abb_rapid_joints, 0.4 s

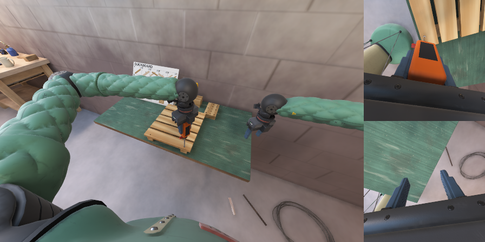R joints 97 62 -111 126 -96 76 -139, 604 -286 128, 0 0 -100, 39 -92 0, 61. L joints 83 41 -86 135 86 -93 141, 516 69 207, 0 0 -100, 74 -67 0, 42. Torso joints 688. Base. Head 11 45. Camera 139 13 649, 69 13 -71, 18 -98 0
T_ROB_R: MoveAbsJ [97.1,62.2,-110.5,126.3,-96.2,76.3,-138.7], vmax, fine, tool0;
T_ROB_R: g_MoveTo 61.4;
T_ROB_L: MoveAbsJ [83.4,41.1,-85.7,134.7,85.9,-93.3,141.3], vmax, fine, tool0;
T_ROB_L: g_MoveTo 41.8;
Set_torso [687.8];
Set_base [0.0,0.0,0.0];
Set_head [10.6,45.3];

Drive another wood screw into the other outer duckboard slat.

T_ROB_R: MoveAbsJ [97.2,62.2,-110.5,126.3,-96.1,76.3,-138.7], vmax, fine, tool0;
T_ROB_L: MoveAbsJ [82.6,41.3,-86.4,134.7,84.7,-92.6,140.3], vmax, fine, tool0;
T_ROB_L: g_MoveTo 31.8;
Set_torso [686.8];
Set_head [10.5,45.3];
